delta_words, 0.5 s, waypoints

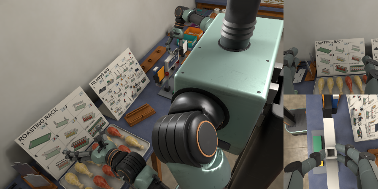R 119 718 1104, -28 90 -33, -81 -4 58, 16, tips 0 -16 144, 12 17 146, -12 17 146. L -282 617 413, -80 18 57, 59 11 80, 126, tips 0 75 145, 12 -74 147, -12 -74 147. Base. Camera 1000, -8 69 72, 99 11 0

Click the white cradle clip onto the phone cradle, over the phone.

R right 1 down 15 near 2 tipaway 0 close 15t500534478i500470484m500470485 L near 1 tipaway 0 B500500500
